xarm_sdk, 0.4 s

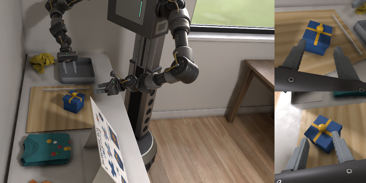R 461 -112 205, 34 73 -60, 91 -42 0, 43. L 437 97 192, 39 -81 -44, -90 -43 0, 52. Base. Camera 1304 975 1040, -68 -48 -56, -65 75 14
right.set_servo_cartesian([460.8, -112.0, 204.9, -179.6, -53.4, 64.6])
right.set_gripper_position(329)
left.set_servo_cartesian([437.0, 96.7, 191.5, 179.6, -63.8, -64.0])
left.set_gripper_position(403)
base.move(0.0, 0.0, 0.0)

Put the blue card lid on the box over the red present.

finish()
